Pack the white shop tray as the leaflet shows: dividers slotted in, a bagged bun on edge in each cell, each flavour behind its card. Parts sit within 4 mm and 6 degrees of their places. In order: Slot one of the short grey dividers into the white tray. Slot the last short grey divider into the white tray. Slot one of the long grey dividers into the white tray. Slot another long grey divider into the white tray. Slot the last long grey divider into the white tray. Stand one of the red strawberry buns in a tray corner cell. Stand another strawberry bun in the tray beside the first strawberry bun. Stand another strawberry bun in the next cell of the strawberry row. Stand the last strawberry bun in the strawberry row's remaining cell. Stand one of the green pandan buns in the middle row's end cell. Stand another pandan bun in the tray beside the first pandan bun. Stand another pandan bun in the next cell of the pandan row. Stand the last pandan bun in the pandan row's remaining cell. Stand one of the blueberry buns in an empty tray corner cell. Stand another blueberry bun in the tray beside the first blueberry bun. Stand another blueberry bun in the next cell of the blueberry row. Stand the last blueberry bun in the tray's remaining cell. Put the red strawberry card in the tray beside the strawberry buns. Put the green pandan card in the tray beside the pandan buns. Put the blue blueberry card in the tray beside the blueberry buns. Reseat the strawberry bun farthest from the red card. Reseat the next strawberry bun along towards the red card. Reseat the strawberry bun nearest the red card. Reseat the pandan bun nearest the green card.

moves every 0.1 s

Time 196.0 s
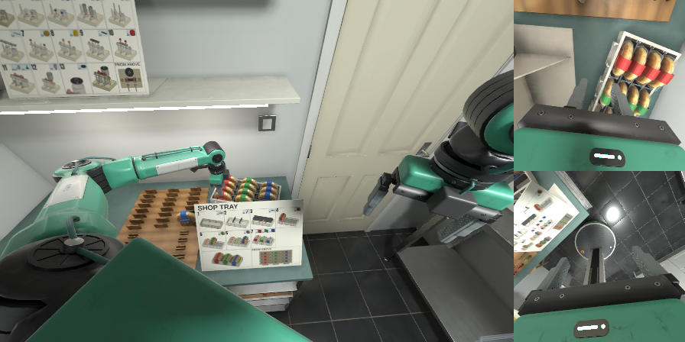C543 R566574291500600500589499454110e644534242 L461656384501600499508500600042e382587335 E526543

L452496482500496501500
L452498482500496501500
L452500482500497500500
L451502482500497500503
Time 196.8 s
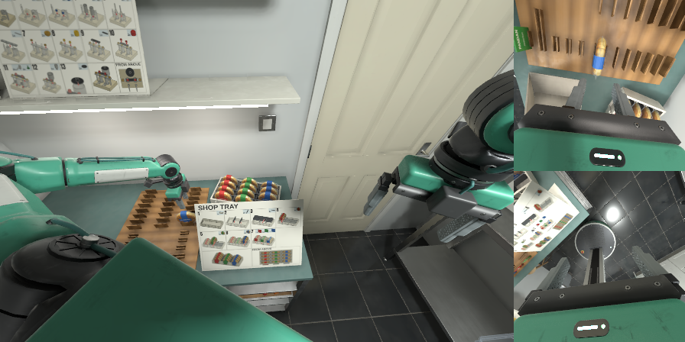C543 R567574292501600500589499454110e645534242 L419662371501600500497500600045e359564313 E526543

L482522493500498501500
L492519496500499500500
L497510498
L500502498
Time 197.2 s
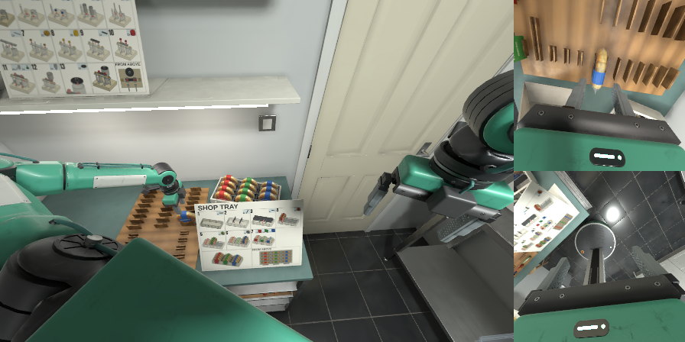C543 R567574292501600500589499454110e645534242 L415669369501600500495500600045e358564312 E526543

hold
hold
hold
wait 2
L501499499
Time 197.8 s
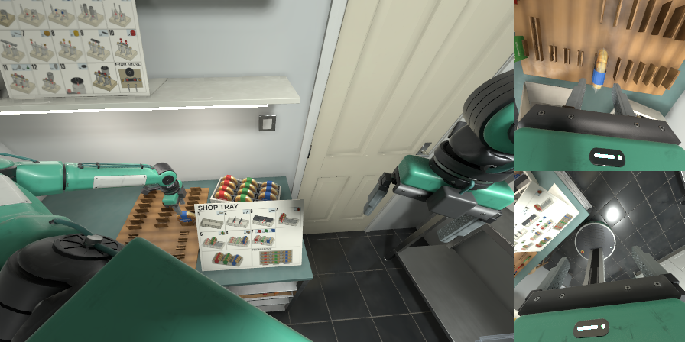C543 R567574292501600500589499454110e645534242 L415669369501600501495500600045e358564312 E526543

hold
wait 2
L501509498500500501496
L501520498500500501495
L500526499
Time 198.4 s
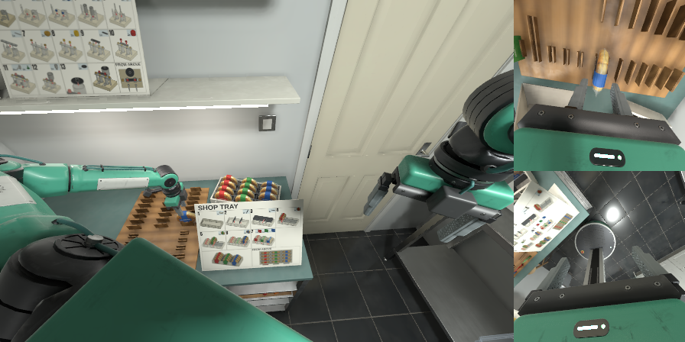C543 R567574292501600500589499454110e644534242 L415673369500600500495500600040e359567314 E526543

L500526499
L500523498
L501518499
L500509499
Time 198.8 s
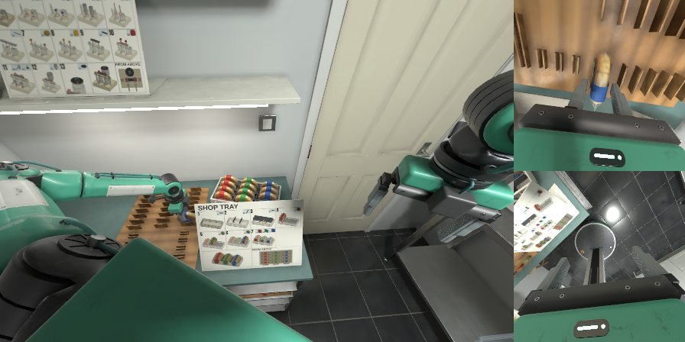C543 R567574292501600500589499454110e645534242 L415684369500600500495500600040e362573316 E526543

hold
L500499499
L500499499501500500475
hold
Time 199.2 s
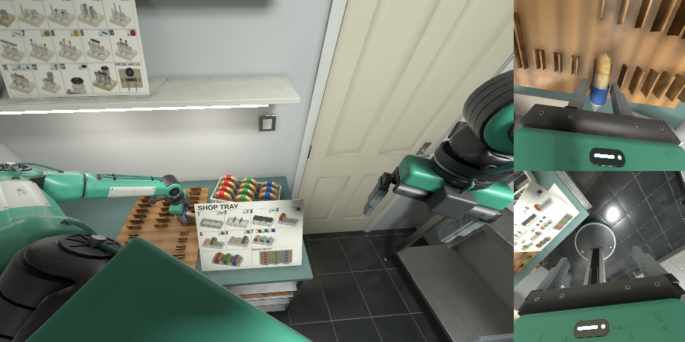C543 R567574292501600500589499454110e644534242 L415685370500600501495499600030e362574316 E526543

hold
hold
L501497498
L501488498
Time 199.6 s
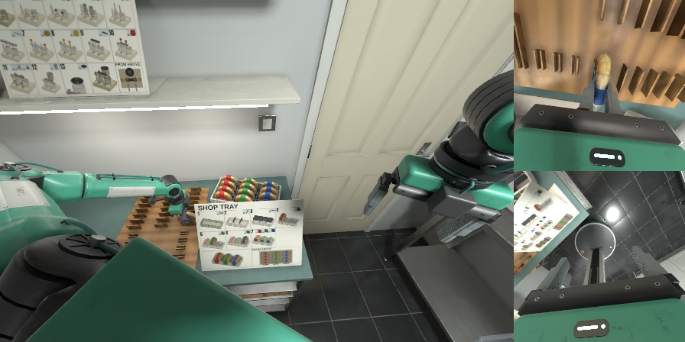C543 R567574292501600500589499454110e645534242 L415684369500600501495499600017e362573316 E526543

L501477499
L502469499
L504465500
L514463506500501500500
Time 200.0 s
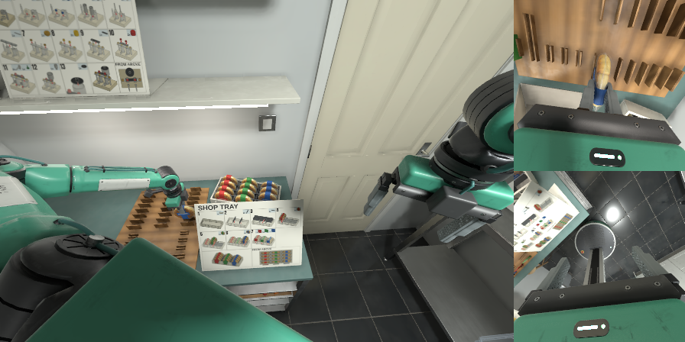C543 R567574292501600500589499454110e645534242 L417671370500600501495499600017e359567314 E526543

L526462511499502500500
L537465513499503500500
L543469514500504500500
L547474513500504500500e519519524
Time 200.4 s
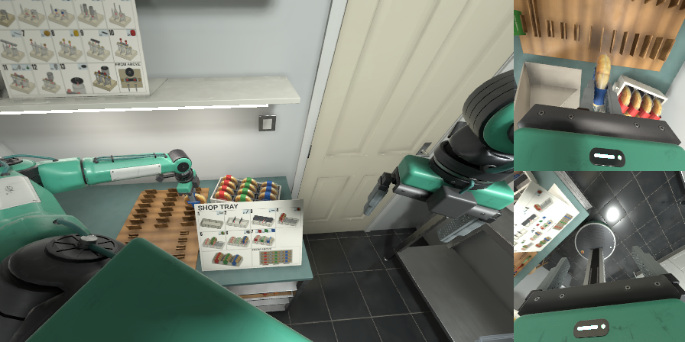C543 R567574292501600500589499454110e645534242 L431658375500600501500499600017e363571318 E526543

L550478511500504500500e525523528
L553482510500504500500e529525530
L553486508500504500500
L554488508500504500500
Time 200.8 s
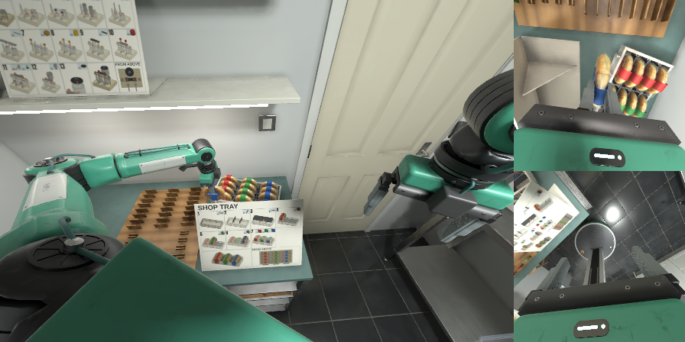C543 R566574292501600500589499454110e644534242 L456649380500600500507500600017e374581330 E526543

L555491508500504500500
L556494507500504500500
L555495506501504500500
L555497506501505500500
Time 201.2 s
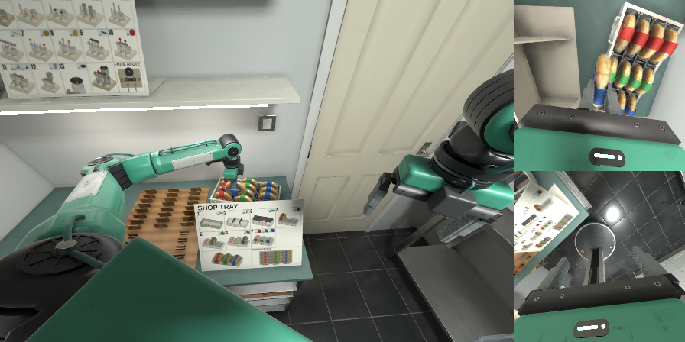C543 R566574291501600500589499454110e644534242 L480647383500600500513500599017e392590341 E526543

L555499505500505500500
L556501506500504500500
L555505506500504500500
L549512505501504500500
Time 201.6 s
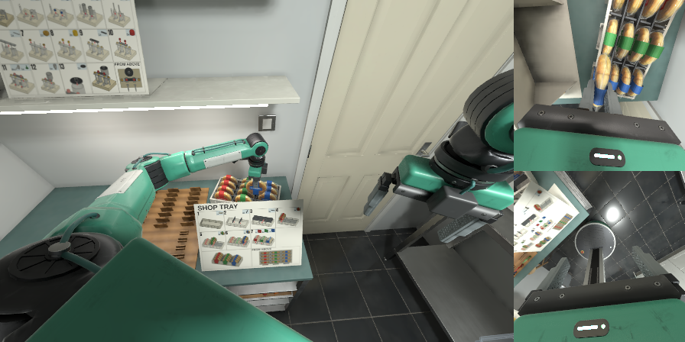C543 R566574291501600500589499454110e644534242 L504649385499600500520501598017e415596350 E526543

L541517504501503499500e540508508
L526519502501502499500
L512518500
L503512499
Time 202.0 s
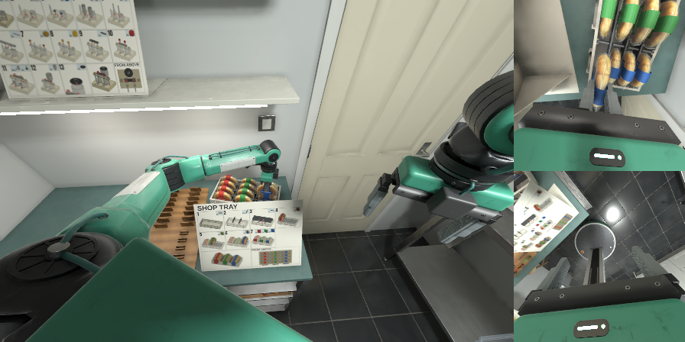C543 R566574291501600500589499454110e644534242 L514657386500600500522500598017e426600351 E526543

hold
hold
hold
hold
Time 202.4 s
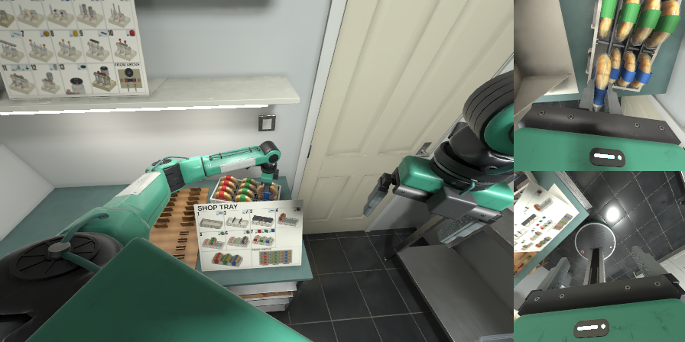C543 R566574291501600500589499454110e644534242 L514658386500600501522499598017e427600351 E526543

hold
hold
L498499499
hold
hold
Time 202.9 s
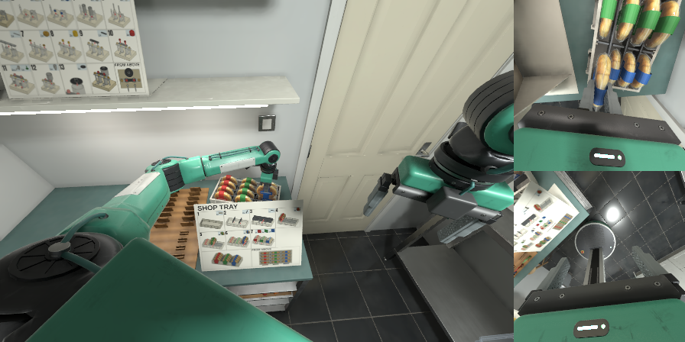C543 R566574291501600500589499454110e644534242 L514658386500600501522499598017e426600351 E526543

hold
L500506498499501499500
L501515497498501498500
L500524497
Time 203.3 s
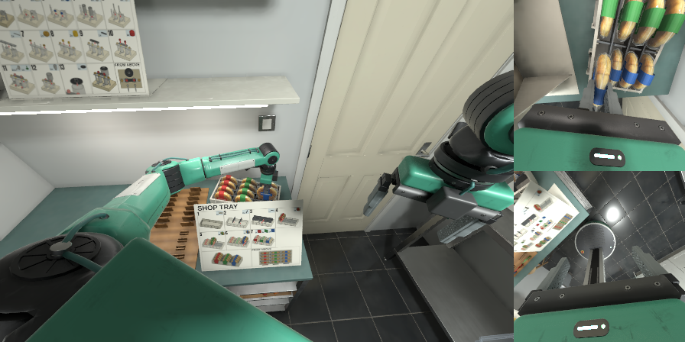C543 R566574291501600500589499454110e644534242 L514661386501600499523501597017e426602350 E526543

L500530498
L500533499
L500533499500500500505
L500527499
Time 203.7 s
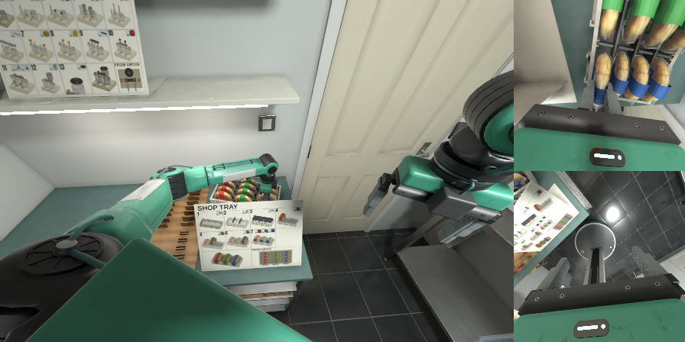C543 R566574291501600500589499454110e644534242 L514676386502600498523501597022e429607348 E526543

L499520498
L499514498500500500497
L500509499
L500504499501500500496
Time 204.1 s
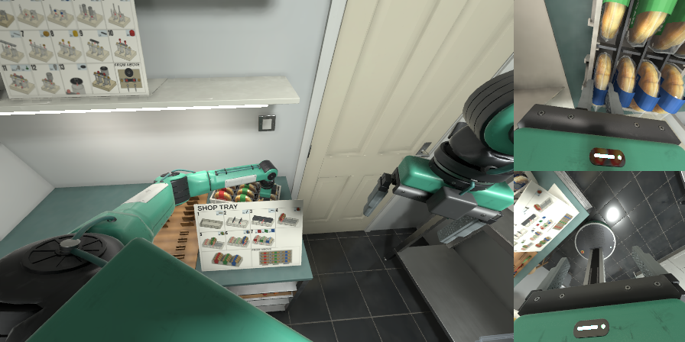C543 R566574291501600500589499454110e644534242 L514683386502600498523502597020e430610346 E526543

L499501499
hold
L499499499500500500513
hold
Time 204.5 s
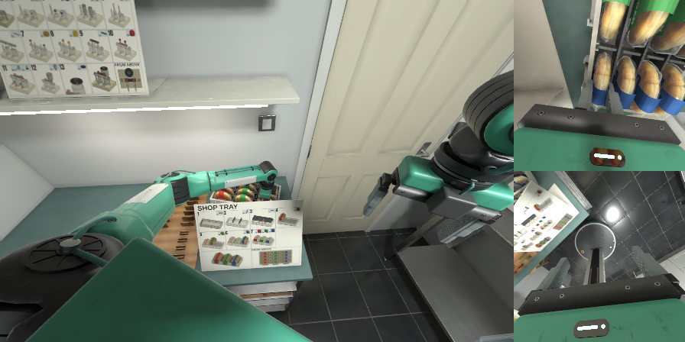C543 R566574291501600500589499454110e644534242 L514684386502600499523501597021e430611346 E526543

hold
hold
L500497499
L500487499
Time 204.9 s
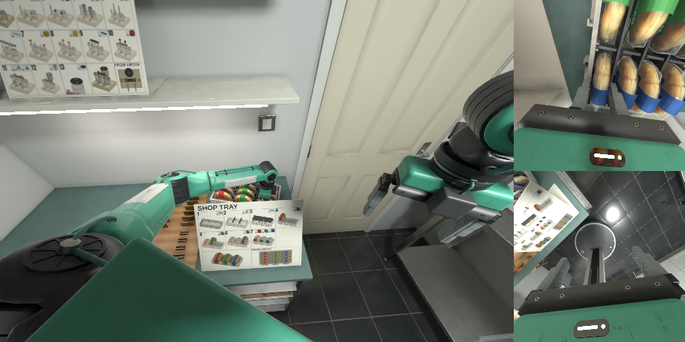C543 R566574291501600500589499454110e644534242 L514683386502600499523501597032e430610346 E526543

L499476499
L496470499
L492468497e489486506
L479468494500499500500e477484503
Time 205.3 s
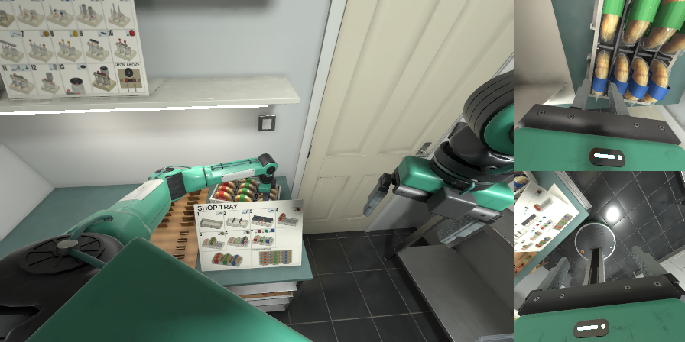C543 R566574291500600500589500454110e644534242 L512671386502600499523501597032e426606348 E526543

L465470491500498500500
L455474489500497500500
L450480487499497500500
L448483487499497500500
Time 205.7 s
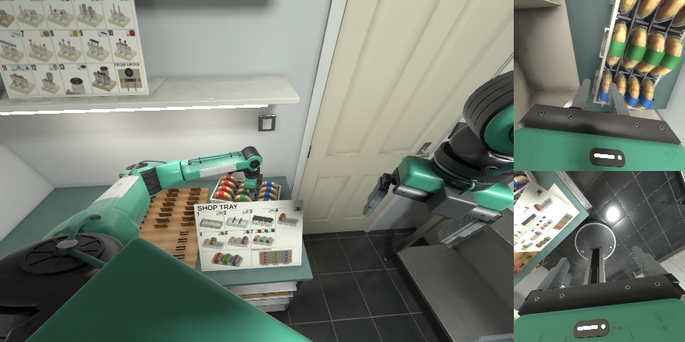C543 R566574291500600500589500454110e644534242 L494661382502600499519500598032e407599345 E526543

L447486487500497500500
L447488487500497500500
L447490486499497501497
L447490486500498501497
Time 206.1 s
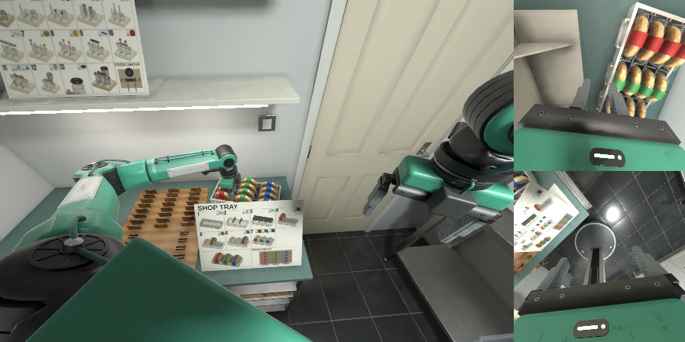C543 R566574291500600500589499454110e644534242 L471656377502600499515501599029e386591337 E526543

L448491486500498500500
L446492485500497500500
L447492485500497501500
L448494483500497501500
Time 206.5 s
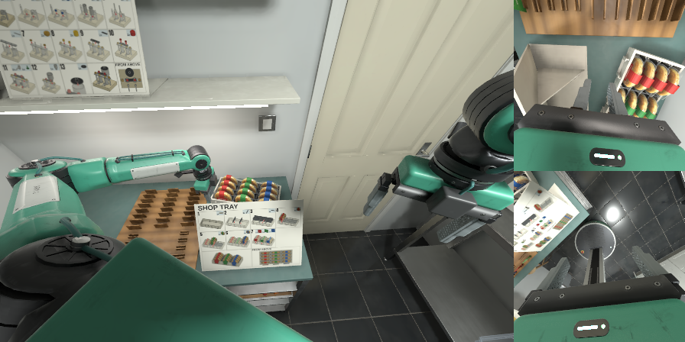C543 R566574291501600500589499454110e644534242 L447652372501600500511500599029e369577324 E526543

L450496479500497500497
L452499474500497500500
L454501469500497501500
L458504464
